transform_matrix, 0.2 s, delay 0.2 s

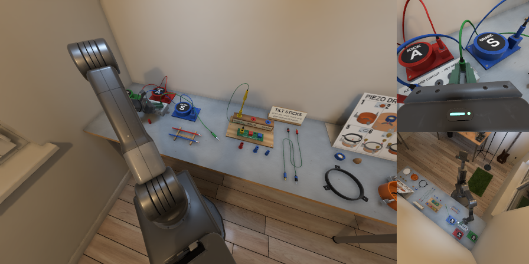R 635 -175 64, 20 -84 -50, -97 -23 0, 12. Base. Head -30 52. Camera -102 -37 690, 53 -31 -79, -50 -87 0
matrix: 0.114 -0.973 0.201 0.635 -0.485 -0.231 -0.843 -0.175 0.867 -0.002 -0.498 0.064; gripper: 0.012
base: 0.000 0.000 0.000
head: -0.518 0.906

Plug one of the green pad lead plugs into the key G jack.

matrix: 0.114 -0.973 0.200 0.634 -0.486 -0.230 -0.843 -0.175 0.867 -0.001 -0.499 0.064; gripper: 0.024
